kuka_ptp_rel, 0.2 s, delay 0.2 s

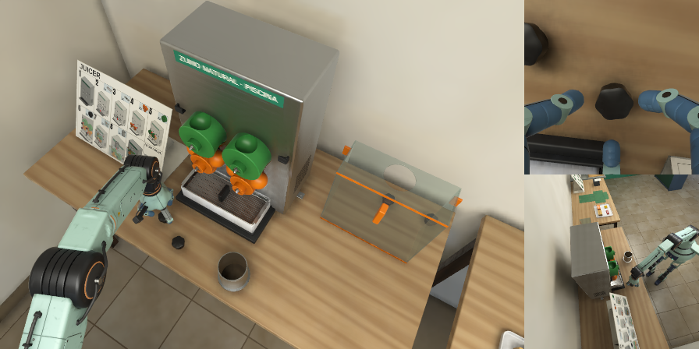R joints 1 54 52 0 63 -45, 639 -18 54, -1 -1 -100, 72 69 -1, 58, tips 0 -37 147, 31 18 146, -32 19 147. Torso joints 198. Base. Camera 162 -371 1095, 53 4 -84, 10 -99 2

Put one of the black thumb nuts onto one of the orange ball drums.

PTP_REL {A1 -0.02, A2 1.09, A3 0.04, A4 -0.02, A5 -1.16, A6 -1.01}
GRIP(58.4)
